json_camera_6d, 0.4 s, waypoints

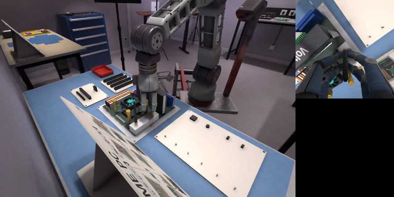R 1 30 574, 1 81 58, 10 58 -81, 9, tips 17 -12 147, 18 13 148, -18 7 146, -18 -7 146. Base. Camera 439, -1 -81 -59
{"arm": {"position": [0.001, 0.030, 0.574], "rotation": [0.995, -0.066, 0.080, 0.104, 0.576, -0.811], "gripper": 0.009, "thumb": [0.017, -0.012, 0.147], "index": [0.018, 0.013, 0.148], "middle": [-0.018, 0.007, 0.146], "ring": [-0.018, -0.007, 0.146]}, "base": [0.000, 0.000, 0.000]}

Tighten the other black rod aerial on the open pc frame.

{"arm": {"position": [0.008, 0.037, 0.564], "rotation": [0.630, -0.459, 0.627, 0.777, 0.359, -0.518], "gripper": 0.016, "thumb": [0.018, -0.016, 0.147], "index": [0.018, 0.017, 0.147], "middle": [-0.018, 0.011, 0.146], "ring": [-0.018, -0.012, 0.146]}, "base": [0.000, 0.000, 0.000]}
